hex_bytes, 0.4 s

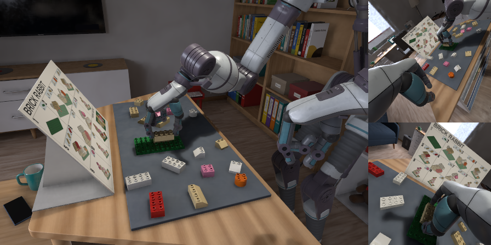R -65 406 703, 0 100 0, -97 0 -23, 36, tips 21 19 153, 21 96 154, 9 55 79. L 235 292 407, 0 100 0, 97 0 -23, 3, tips 21 -41 153, 24 -75 155, 8 -54 93. Camera 471, 0 47 88, 100 -1 0

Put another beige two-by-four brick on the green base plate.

8117F08827F87E37E3D26800800800800800800800800800800800800800800800F7C800800800800800800800800800
